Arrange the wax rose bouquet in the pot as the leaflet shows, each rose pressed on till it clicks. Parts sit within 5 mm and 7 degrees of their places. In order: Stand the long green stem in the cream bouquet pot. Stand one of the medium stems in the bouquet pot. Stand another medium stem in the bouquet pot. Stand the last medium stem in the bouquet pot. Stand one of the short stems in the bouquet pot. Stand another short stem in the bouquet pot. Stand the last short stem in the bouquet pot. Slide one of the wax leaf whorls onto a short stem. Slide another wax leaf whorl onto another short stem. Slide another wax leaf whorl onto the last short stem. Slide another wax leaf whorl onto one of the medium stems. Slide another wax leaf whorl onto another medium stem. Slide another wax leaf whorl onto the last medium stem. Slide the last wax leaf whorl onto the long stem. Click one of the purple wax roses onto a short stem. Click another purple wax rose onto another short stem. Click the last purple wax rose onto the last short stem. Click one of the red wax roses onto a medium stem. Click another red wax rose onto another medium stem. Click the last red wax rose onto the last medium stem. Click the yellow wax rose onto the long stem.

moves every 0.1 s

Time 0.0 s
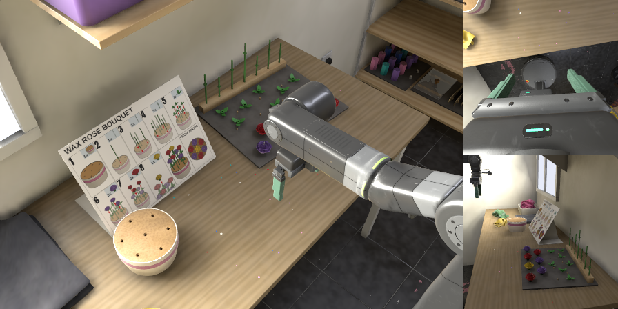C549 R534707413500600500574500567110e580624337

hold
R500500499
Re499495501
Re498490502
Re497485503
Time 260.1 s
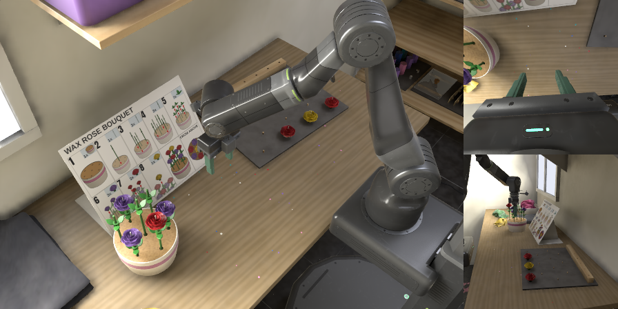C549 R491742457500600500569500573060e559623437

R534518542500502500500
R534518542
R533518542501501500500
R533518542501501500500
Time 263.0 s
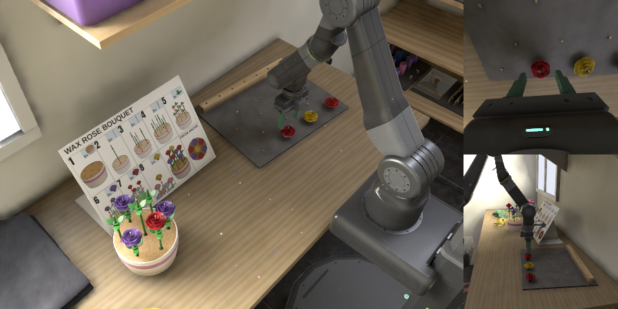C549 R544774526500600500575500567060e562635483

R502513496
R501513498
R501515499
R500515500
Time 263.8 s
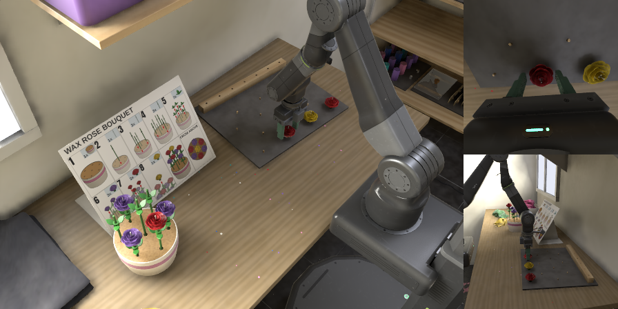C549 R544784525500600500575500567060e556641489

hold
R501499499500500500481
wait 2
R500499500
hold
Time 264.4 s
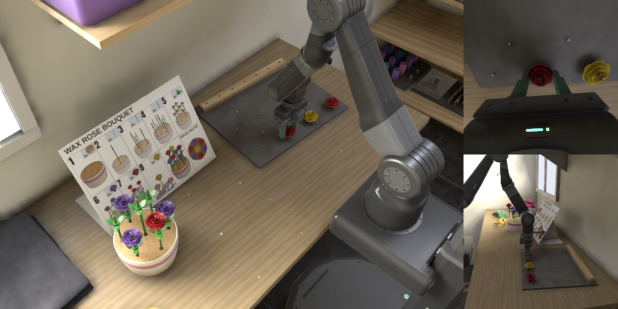C549 R545784525500600500575500567048e556641489

hold
hold
hold
R500490499500500500504
R499481498
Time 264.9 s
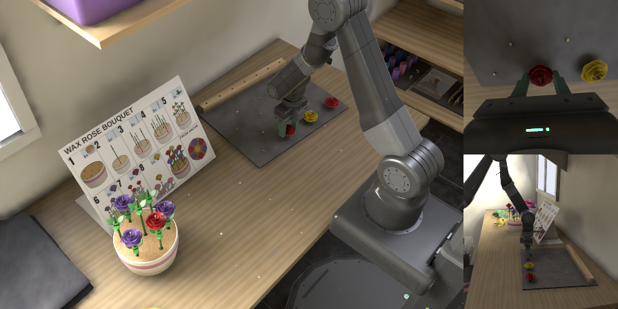C549 R544781525501600500575500567048e557640488

R493477493
R485478485
R474479476500499500500
R467481470
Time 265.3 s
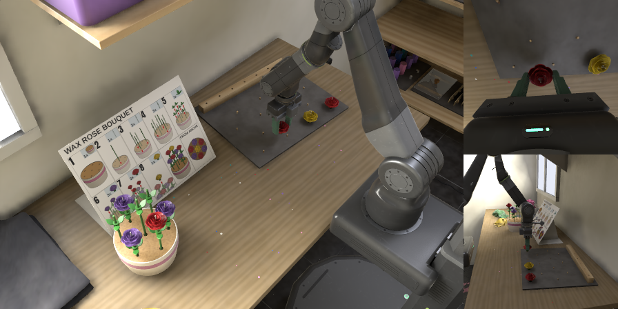C549 R536772518500600500574500567048e558634479

R464482467500498501500
R463481466500498501500
R464481466
R463481467499499500500
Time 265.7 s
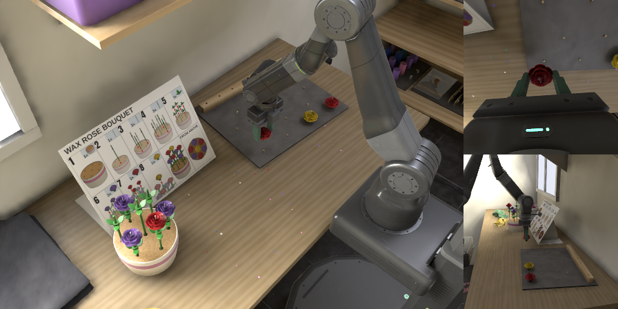C549 R520764503500600501573499569048e556630466

R464481467499498500500
R464481467
R464481466500498501500
R463481466
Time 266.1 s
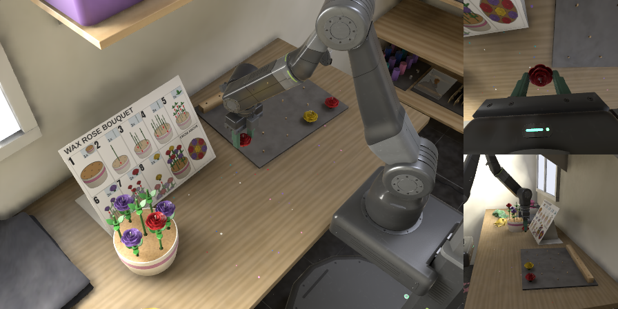C549 R504757489500600501571500571048e554628455

R464481467500499500500
R464482467499498500500
R464482467
R464481467
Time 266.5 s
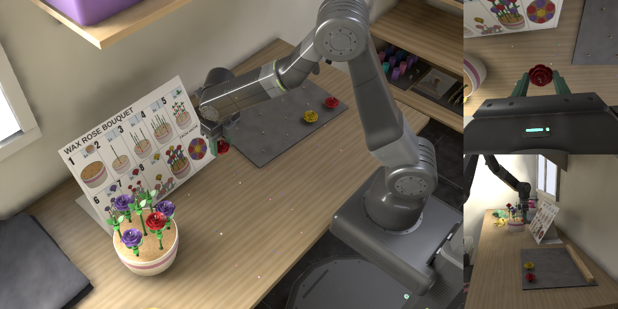C549 R488749475500600500570500572048e551628447

R464481467500499500500
R464481467500498501500
R464481467500498501500
R465481467
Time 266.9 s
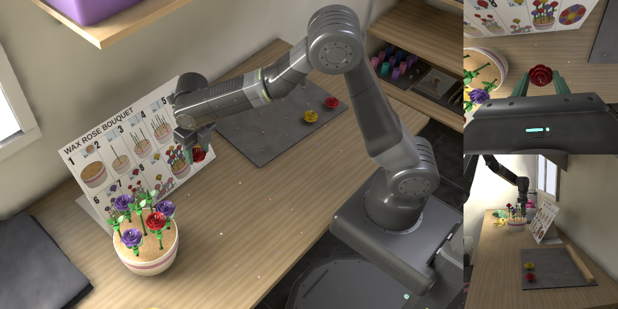C549 R472741460500600501568499574048e547630440

R465481468499498500500
R464481468
R464482467500498500500
R464482467
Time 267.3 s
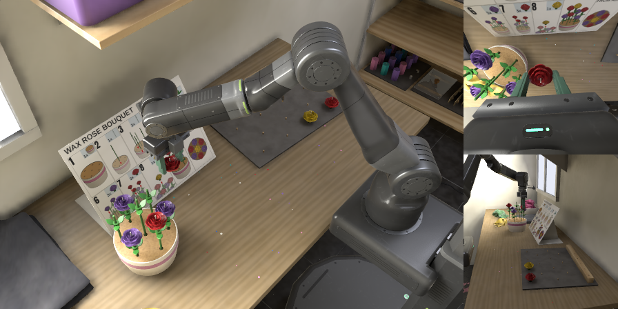C549 R456733446501600501566499575048e540635433

R465483468500499501500
R467485469
R474489475
R482493483
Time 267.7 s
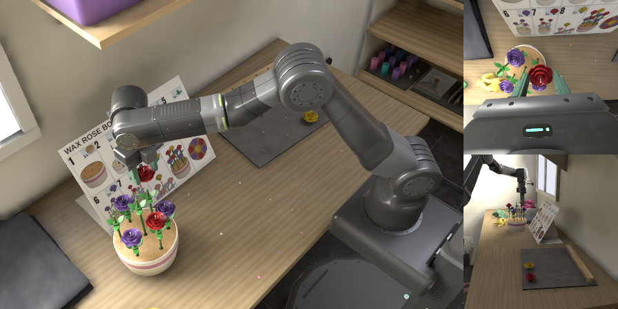C549 R442728434500600501565499576048e532642427

R492496492
hold
hold
hold
R501499500
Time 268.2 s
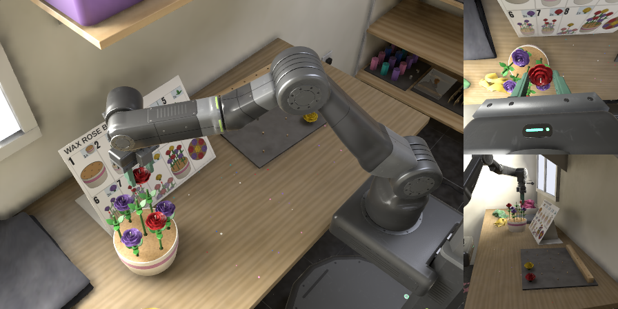C549 R441727433500600500565500576048e531644426

hold
R504501498
R508505496
R509508495
R506509496
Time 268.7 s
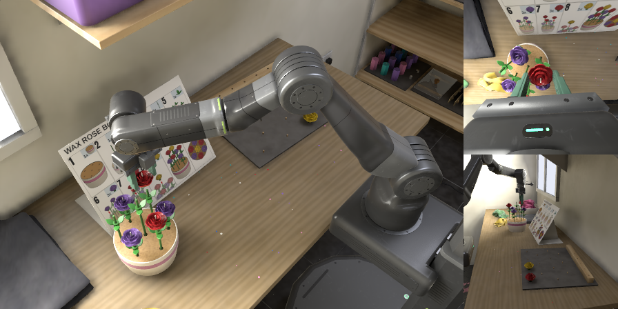C549 R443730431500600500565500576048e532643426

R503509498
R502508500
R502506500
R502505500
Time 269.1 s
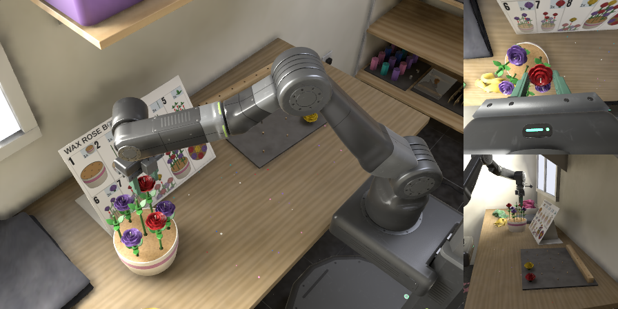C549 R443734431500600500565500576048e531644425

R501504500
hold
hold
R502498500
hold
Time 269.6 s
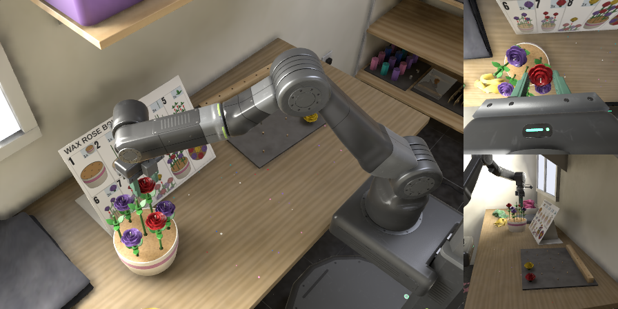C549 R443735431500600500565500576048e531644425

hold
hold
R503499501
hold
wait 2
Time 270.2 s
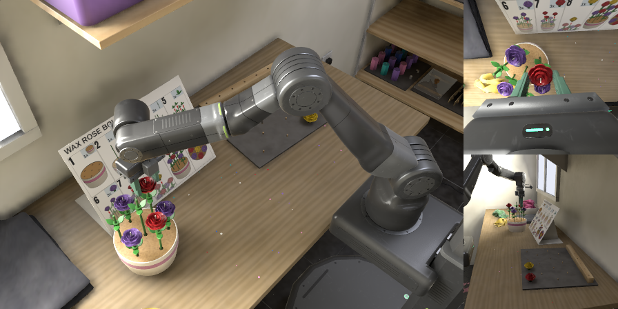C549 R444735431500600500565500576048e531644425

R502503500
R502508500
R502510500
R502511500
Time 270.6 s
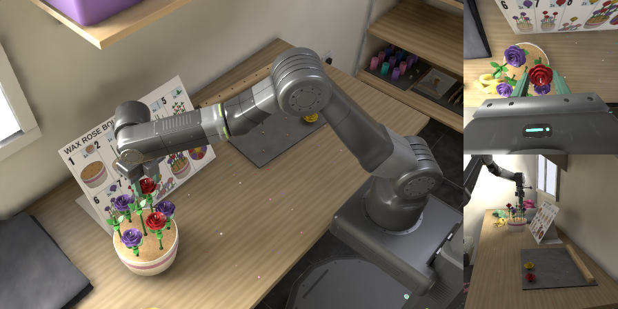C549 R444736431500600500565500576048e531644425

R501512500
hold
hold
hold
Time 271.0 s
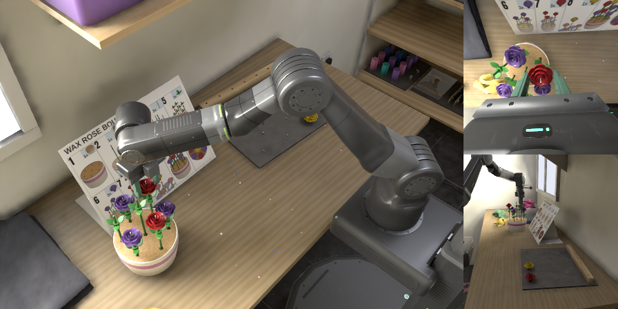C549 R444736431499600501565500576048e530644425

R502501500
R502493500
R501492501
hold
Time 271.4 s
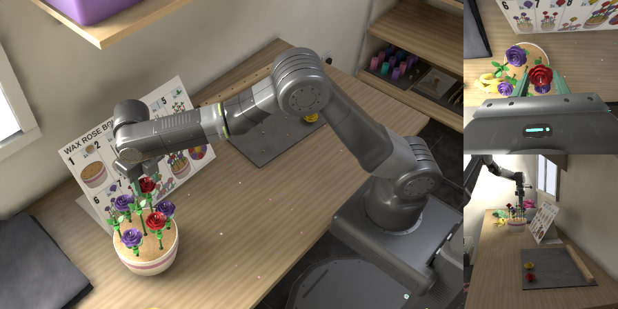C549 R444735431500600500565500576048e531644425

hold
R502498500
R502499500500500500509
R502502500
R501505500500500500510
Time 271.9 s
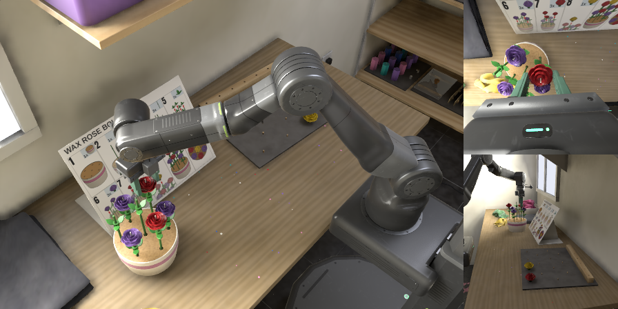C549 R444735431500600500565500576048e531644426

R501504500500500500508
hold
R502499500
hold
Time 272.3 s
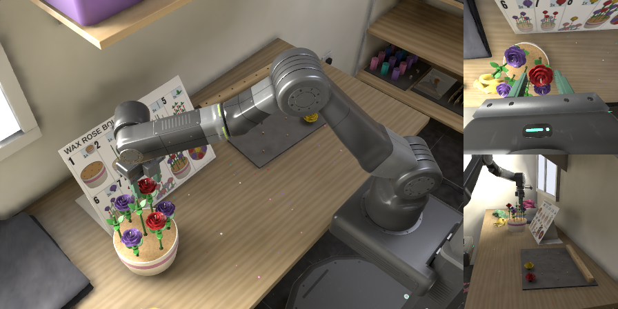C549 R444736431500600500565500576056e531644425

hold
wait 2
R501489500
R502479500500500500504
R503474501
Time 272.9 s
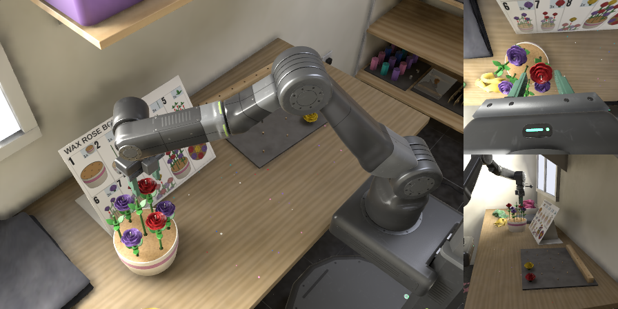C549 R444732431500600500565500576056e532643426

R505476503
R512483511500499500500
R522492519
R532500527
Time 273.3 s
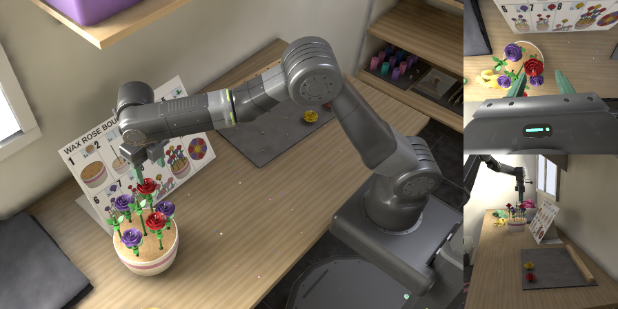C549 R449725436500600500565500576060e537638428

R538504533
R540507535500499500500
R540510536
R540512535
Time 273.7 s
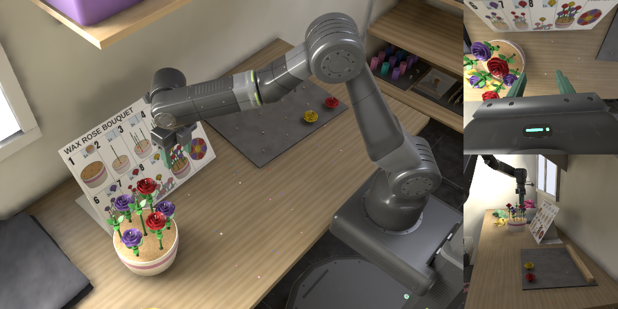C549 R463728448500600500564500577060e547630435

R540513535500499500500
R540513535
R540513536501499500500
R540513535
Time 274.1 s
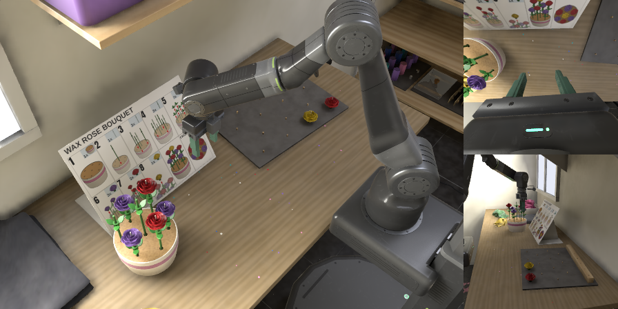C549 R481735466500600500563501578060e555625441

R540513535500499500500
R540513535500498499500
R540513535
R540514535
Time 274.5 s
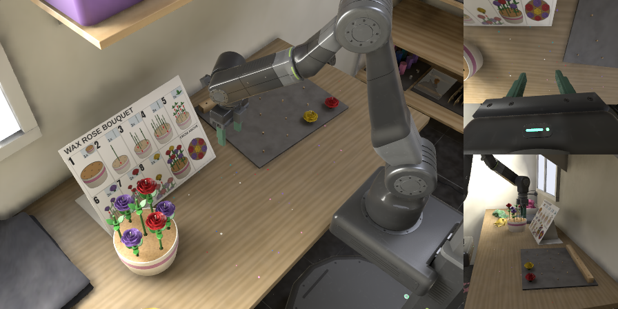C549 R498741481500600500561500579060e561623447

R540514535501499500500
R540513535
R540513535500499500500
R539513535500499500500
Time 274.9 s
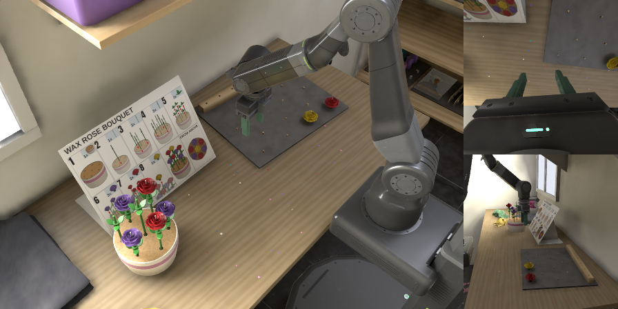C549 R515747496500600500560501580060e565622455

R539513535
R539513535501499500500
R540514535
R540514535501499499500
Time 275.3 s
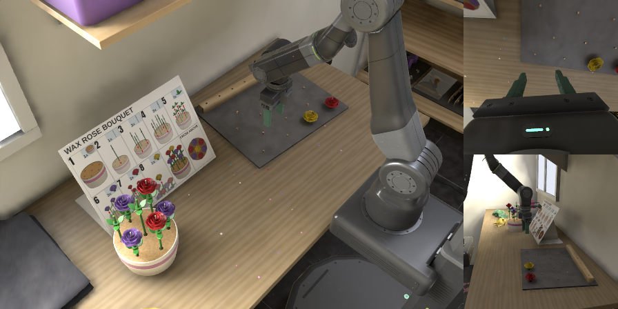C549 R531753511499600500559501581060e568623464

R539514535
R539513534500499500500
R539513534500499500500
R539513535501499500500
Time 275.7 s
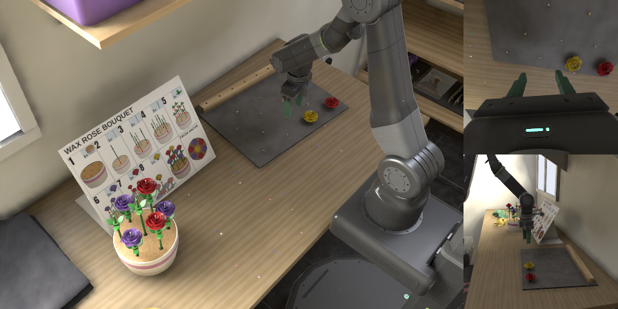C549 R548759527499600499558501581060e572626476

R539514535501499499500
R539513535501499499500
R539513535
R539513534501499500500
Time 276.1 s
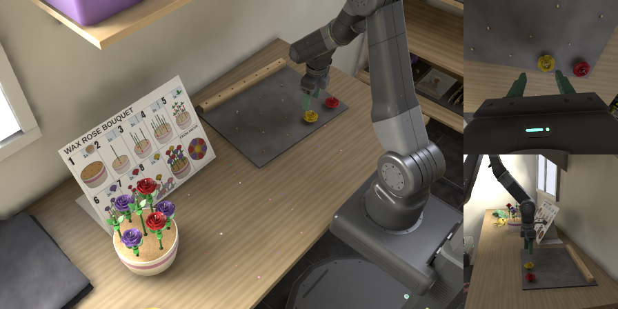C549 R565765542500600500557500582060e577631489

R539514534500498500500
R538513534
R536512532
R528509525501499499500
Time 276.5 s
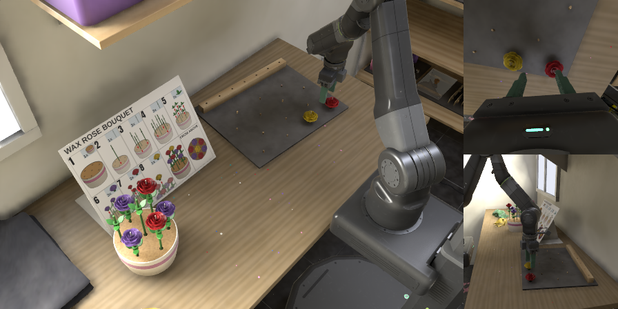C549 R581771557499600499555501583060e584638502

R520506517
R510503508
hold
hold
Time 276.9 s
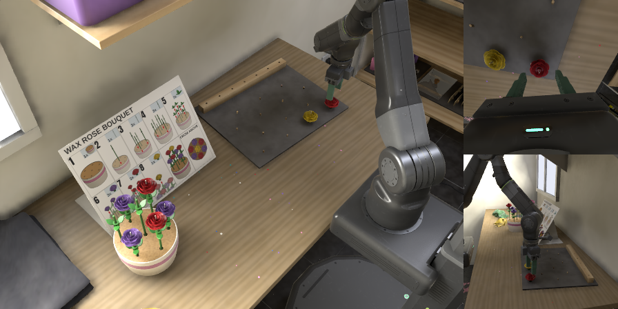C549 R587773562500600500555500584060e586641505

hold
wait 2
R499499498
R499499497
R499499497
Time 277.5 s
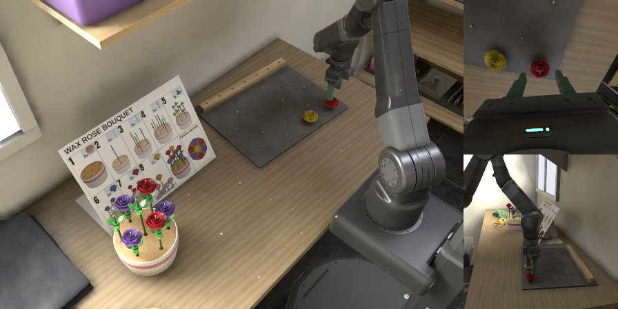C549 R586773562500600500555500584060e586641505

hold
hold
R501505498
R501510497
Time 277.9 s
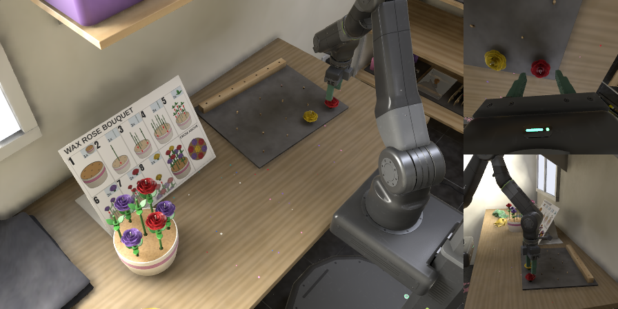C549 R586774561500600500555500584060e586641506

R501513497
R501513497
R501514498
R500515499
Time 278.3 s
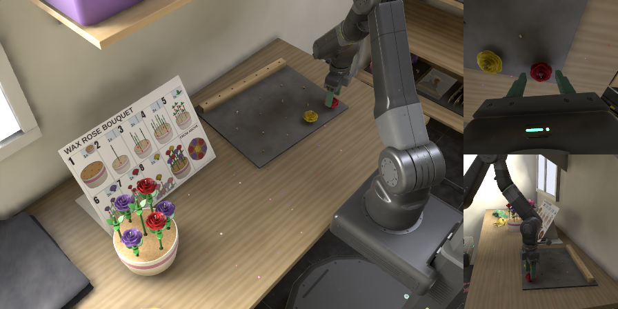C549 R587780561500600500555500584060e585644509

R500511499
R500507499
hold
R500500499
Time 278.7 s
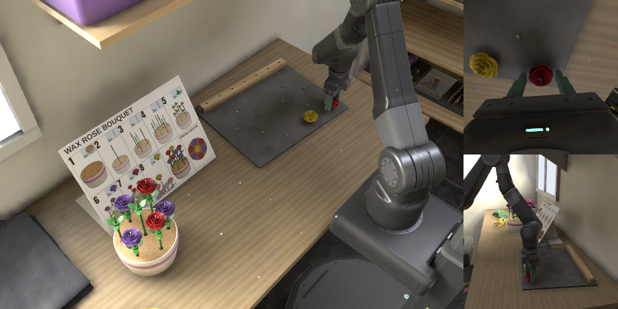C549 R586784561500600500555500584060e584647511

R500499499501500500481
hold
hold
hold
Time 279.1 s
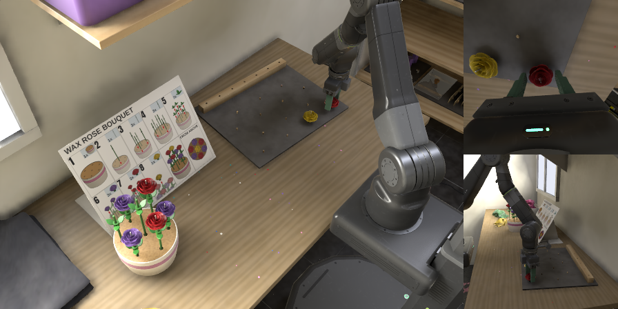C549 R586784561500600500555500584048e584647511

hold
hold
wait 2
R500489498
R498478497
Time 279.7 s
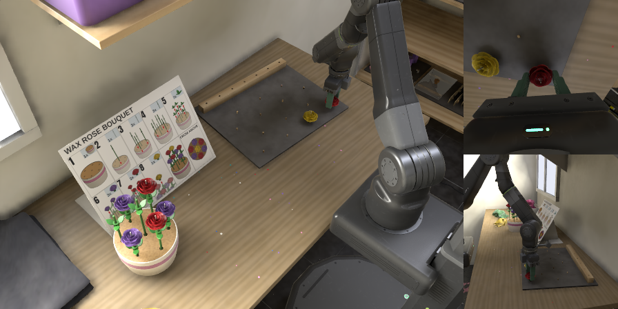C549 R586781561500600501555499584047e584646510

R490473490
R481475481
R471476472
R465477467
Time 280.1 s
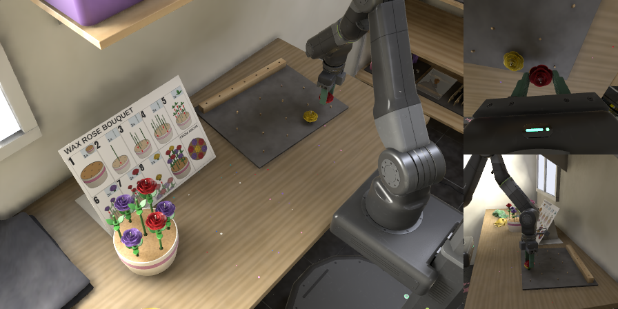C549 R577770552501600501555499584047e582637500

R462479464499499501500
R461480463499499501500
R460482463
R460483462500499500500
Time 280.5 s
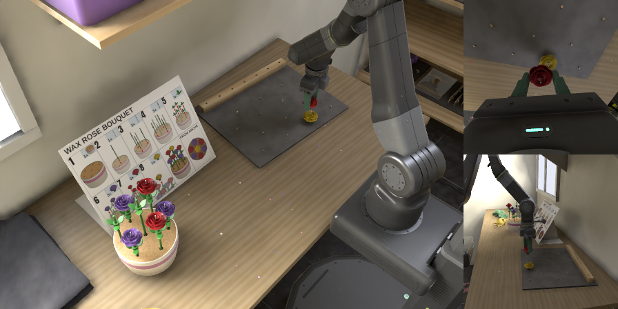C549 R560762537500600500554499584047e576630486

R460484463
R460483463499499501500
R460484463499499501500
R460484463
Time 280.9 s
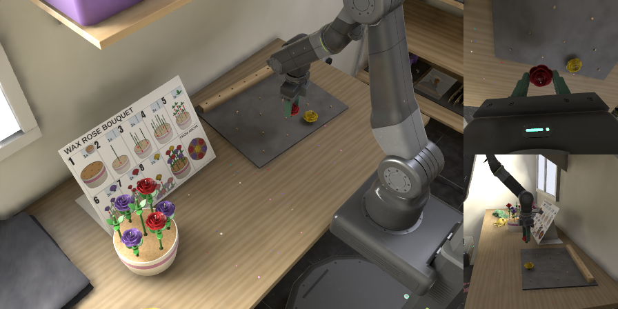C549 R543756521500600500553500585047e571625472

R460484463500498500500
R460483463
R460483463
R460484463499499501500
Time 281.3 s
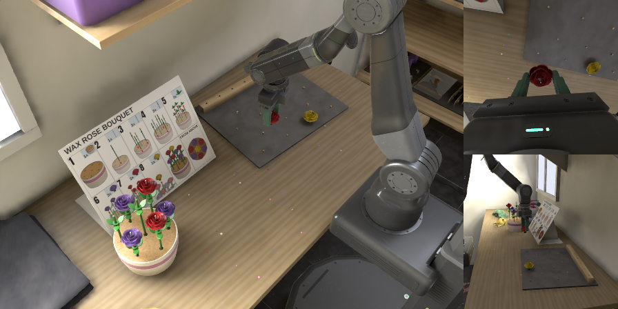C549 R525749505501600501551499586047e568622460

R460484463
R460484464499499501500
R460484464
R460484464500499500500
